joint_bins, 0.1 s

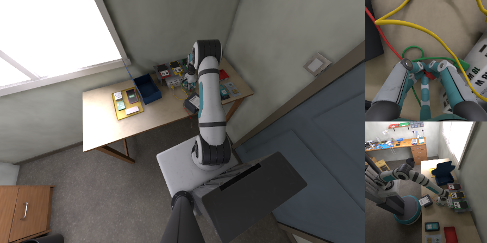R joints 22 56 77 4 50 10, 641 -223 872, -4 7 -100, 82 -57 -7, 20, tips 0 -15 146, 10 -3 143, 14 11 146, -14 14 147, -13 -4 145. Torso joints 739. Base. Camera 1 157 1666, 41 -21 -89, -44 -90 0

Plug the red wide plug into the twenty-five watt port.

127 124 135 127 118 123 8 128 128 128 128 128 128 128 128 128 128 128 128 128 128 128 128 128 128 128
